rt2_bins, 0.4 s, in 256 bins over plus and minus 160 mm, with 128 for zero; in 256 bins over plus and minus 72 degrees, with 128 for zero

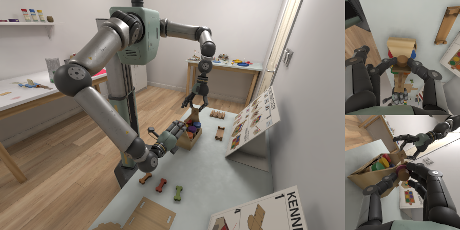R 350 -367 134, 35 93 2, 36 -16 92, 29, tips 0 -21 145, 23 17 147, 0 25 147, -23 18 147. L 423 -170 147, -9 -24 -97, 94 -34 0, 18, tips 0 18 144, 23 -78 145, 0 -17 145, -23 -77 145. Base. Camera 421 -958 566, -15 85 -51, 98 18 2

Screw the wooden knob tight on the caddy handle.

0 127 128 129 150 183 134 233 128 138 124 128 122 126 128 121 127 128 122 126 128 128 128 128 128 128 249 128 128 128 128 128 128 128 128 128 128 128 128 128 128 128
